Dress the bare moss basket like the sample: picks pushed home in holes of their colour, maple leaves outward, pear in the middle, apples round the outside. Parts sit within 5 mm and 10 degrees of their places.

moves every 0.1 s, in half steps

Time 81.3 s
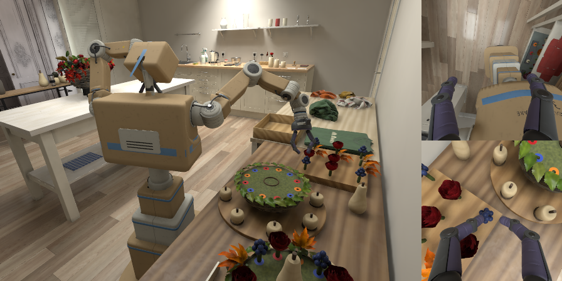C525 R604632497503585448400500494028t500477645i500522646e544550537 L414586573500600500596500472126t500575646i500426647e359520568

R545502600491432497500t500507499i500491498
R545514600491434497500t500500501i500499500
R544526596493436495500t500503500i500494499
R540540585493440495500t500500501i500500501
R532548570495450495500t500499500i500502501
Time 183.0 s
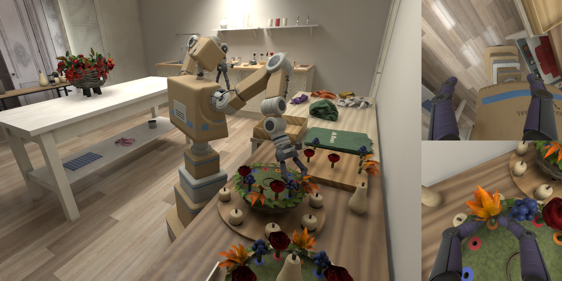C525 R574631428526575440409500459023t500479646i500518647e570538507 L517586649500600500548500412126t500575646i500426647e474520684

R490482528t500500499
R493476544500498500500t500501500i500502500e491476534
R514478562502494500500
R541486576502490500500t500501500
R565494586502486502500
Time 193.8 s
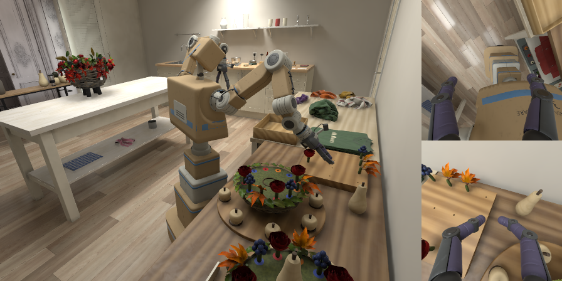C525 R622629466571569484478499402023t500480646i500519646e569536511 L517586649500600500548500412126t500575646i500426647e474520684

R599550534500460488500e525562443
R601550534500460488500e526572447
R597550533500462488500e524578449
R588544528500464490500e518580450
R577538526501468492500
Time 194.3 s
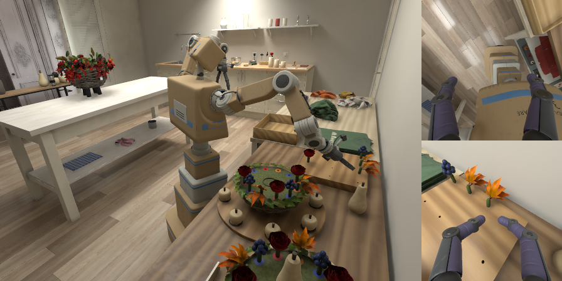C525 R648642475578562510513500401023t500480646i500519646e575554498 L517586649500600500548500412126t500575646i500426647e474520685

R552524518501478494500
R530512509499488494500
R511502502
hold
R496498501502500500500
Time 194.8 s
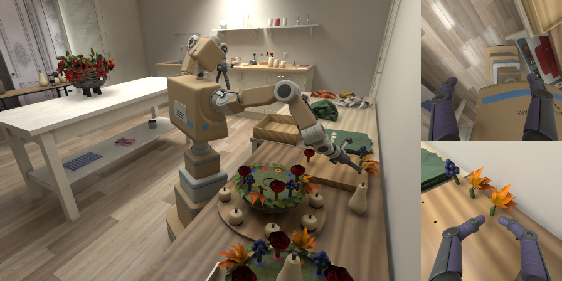C525 R654645477578560516521500402023t500480646i500519646e577562494 L517586649500600500548500412126t500575646i500426647e474520685

hold
R498496498500500500500
hold
R498496502
R507502503
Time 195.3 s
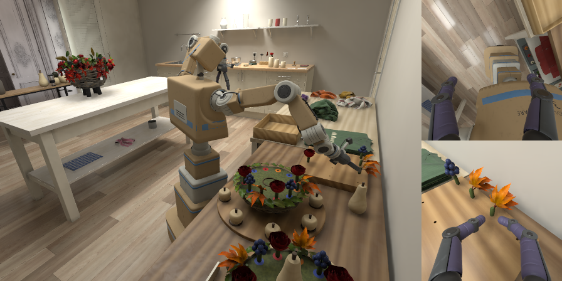C525 R655645477578560517521500402023t500480646i500519646e577563494 L517586649500600500548500412126t500575646i500426647e474520685

R517506503
R525510504
R527512506500498500500t500505500i500496500e515538508
R523512506
R515508506t500505500i500496500
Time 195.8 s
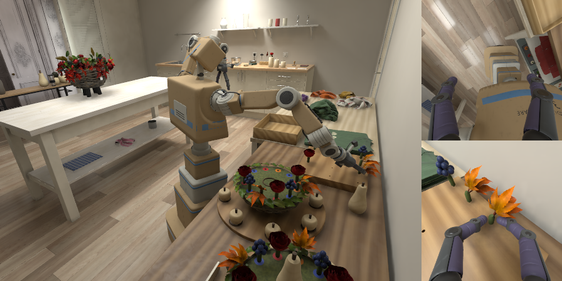C525 R662649478578560518522500402016t500484646i500516646e579569495 L517586649500600500548500412126t500575646i500426647e474520684

R507500503t500505500i500496500
Rt500505500i500496500
Rt500499500i500496500
Rt500499500i500495500
Rt500504499i500496499
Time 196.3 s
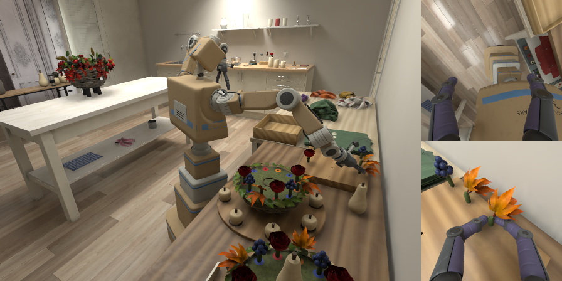C525 R662650478578560517522500402010t500485646i500512647e579571495 L517586649500600500548500412126t500575646i500426647e474520684

R496486501t500511496i500491496e506500509
R496472503t500515494i500485492e507490515
R496452503t500514493i500483491e506476521
R492438501500504500500t500513494i500481491e500456522
R478436502500514500500
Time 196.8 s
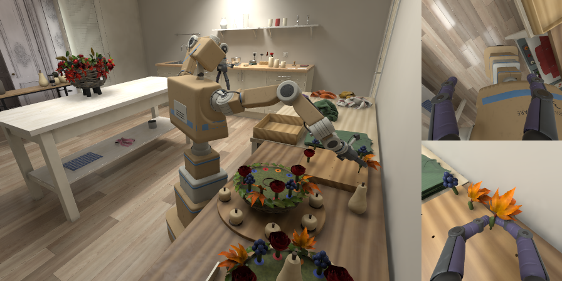C525 R661640478578560515519500402006t500489645i500511646e580565499 L517586649500600500548500412126t500575646i500426647e474520685

R459444497500526500500t500512495
R436456494500542500500
R417468491500556500500
R405474491500564500500
R401476490498566500500e485444602
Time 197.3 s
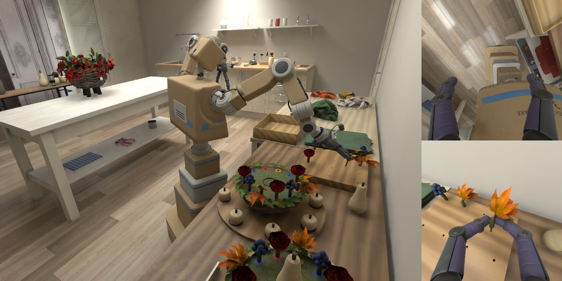C525 R643630475578560480474501403004t500490645i500510646e578544518 L517586649500600500548500412126t500575646i500426647e474520684

R403476490498566502500
R403476490500566502500
R405476489500568502500
R407476489498566502500
R407476487498566500500e483518606
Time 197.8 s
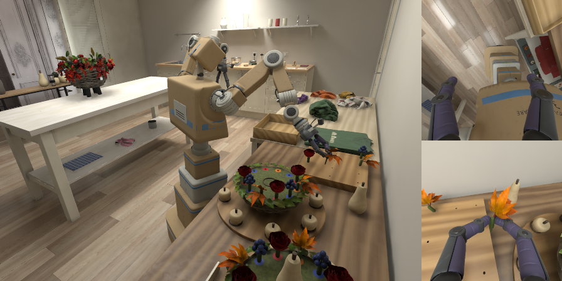C525 R617624471553561441425501434003t500491645i500510646e573539548 L517586649500600500548500412126t500575646i500426647e474520684

R409476487498568500500e482516584
R408474485498568500500e481512566
R408476485498568502500e484510547
R408478485498568502500e489508530
R410478485500568502500e496504513
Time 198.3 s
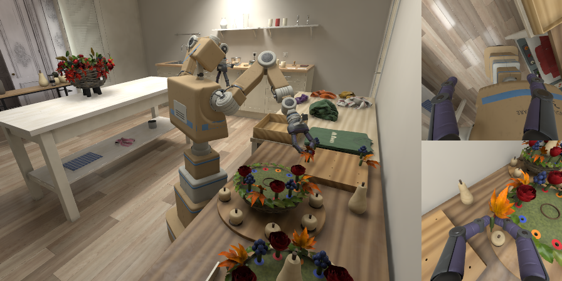C525 R593619467510560421401501488003t500491645i500510646e569540562 L517586649500600500548500412126t500575646i500426647e474520684

R410482483500568500500e506502497
R410488483500568502500e515504481
R410494483500566502500e521508470
R409498479500566502500e527508457
R411502478500564502500e529508444
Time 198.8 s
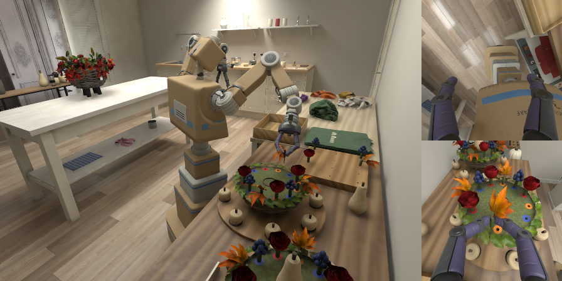C525 R568617462463561430412500547002t500491645i500509645e572541556 L517586649500600500548500412126t500575646i500426647e474520684

R409504479498566500500e529508432
R411504478498564500500
R409502477500564500500
R409502477500564500500
R411504478500562500500
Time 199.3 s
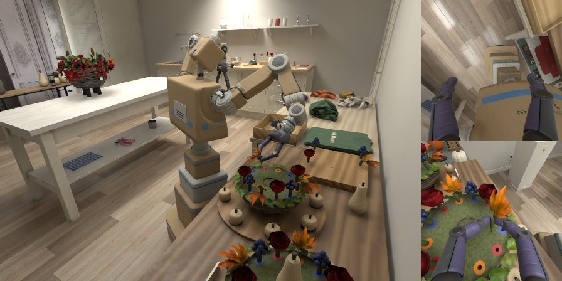C525 R544618456430560463454501589002t500491645i500509645e578542535 L517586649500600500548500412126t500575646i500426647e474520684

R422506481500554502500
R439508486500540502500
R460510492500526500500
R481508497500512500500
hold
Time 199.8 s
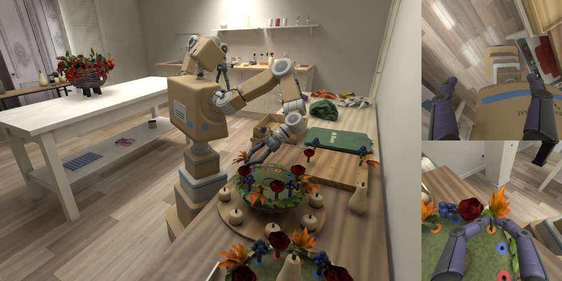C525 R532621454422560484479500598002t500491645i500509645e578545518 L517586649500600500548500412126t500575646i500426647e474520684

hold
hold
R496498501
R496500501
R494504499500502498500
R493510497500504498500
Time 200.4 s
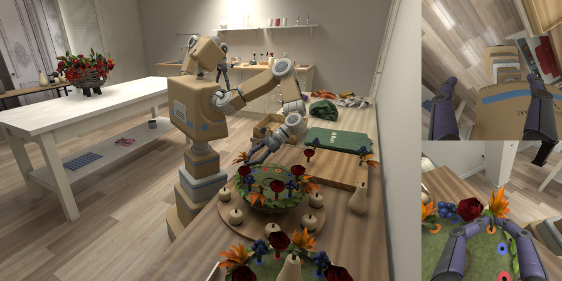C525 R532622454422560484480500598001t500491645i500509645e578545517 L517586649500600500548500412126t500575646i500426647e474520684

R493514497e499506482
R496514499e500506486
R498508500
R498502502500500500500
hold
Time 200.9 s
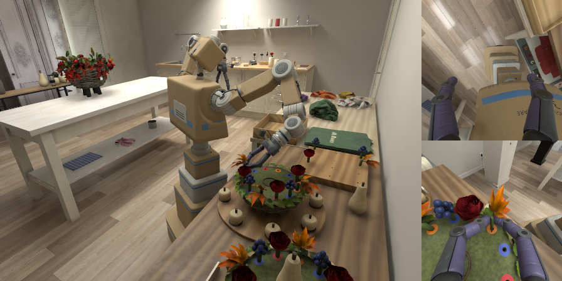C525 R531625453422560485481500598001t500491645i500509645e578546514 L517586649500600500548500412126t500575646i500426647e474520684

hold
R498492500
R498486500
R503484504
R509488505
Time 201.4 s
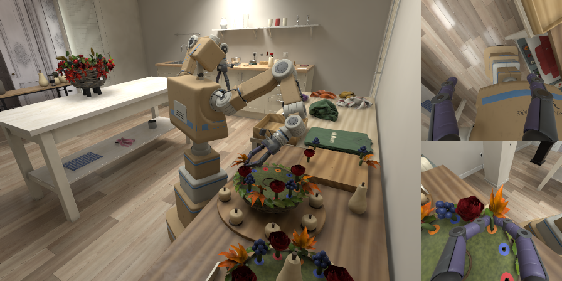C525 R532623453422560485481500598001t500491645i500509645e578545516 L517586649500600500548500412126t500575646i500426647e474520684

R507496503
R500502500
R498508500
R498512500
R496508501
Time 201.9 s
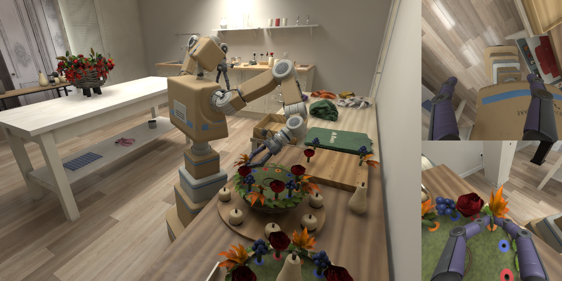C525 R533624454421560485481500598001t500491645i500509645e579547515 L517586649500600500548500412126t500575646i500426647e474520684

hold
hold
hold
R500492500
R496484501
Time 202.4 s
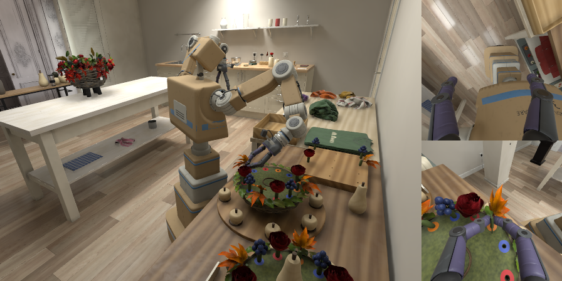C525 R533624454422560485481500598001t500491645i500509645e579547515 L517586649500600500548500412126t500575646i500426647e474520684

R484484499t500508497i500487494
R473490498
R479496497
R490502500
R496508501
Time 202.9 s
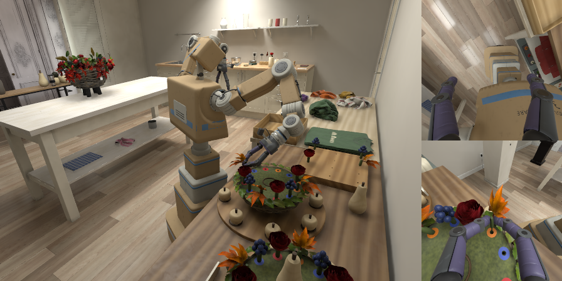C525 R530623453422560485481500598001t500491645i500509645e578546515 L517586649500600500548500412126t500575646i500426647e474520684

R498512500
R498508500
hold
hold
hold
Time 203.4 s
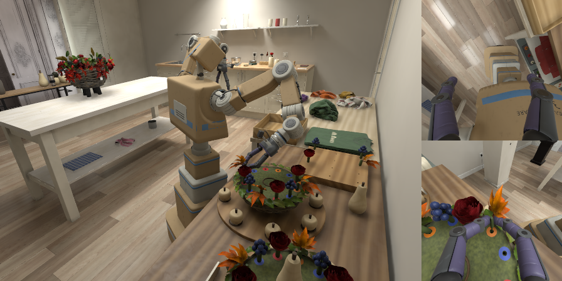C525 R530625453422560485481500598001t500491645i500509645e578547514 L517586649500600500548500412126t500575646i500426647e474520684

R500508502500504500500
R502518502500506500500
R502524500
R502520502
R500510502
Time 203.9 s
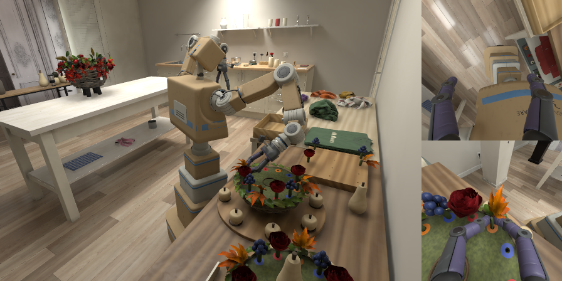C525 R531630453421560487483500599001t500491645i500509645e579550511 L517586649500600500548500412126t500575646i500426647e474520684

hold
hold
Rt500507497i500490495
Rt500502499i500496499
Rt500499500i500501500
Rt500497500i500503500
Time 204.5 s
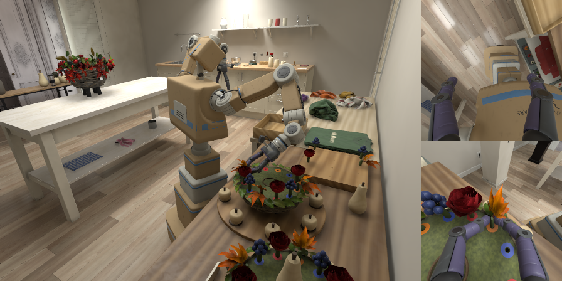C525 R531630453421560487483500599004t500490645i500510646e579550511 L517586649500600500548500412126t500575646i500426647e474520684

Rt500495500i500505500
Rt500492500i500507500
Ri500507501
Ri500504501
hold
hold
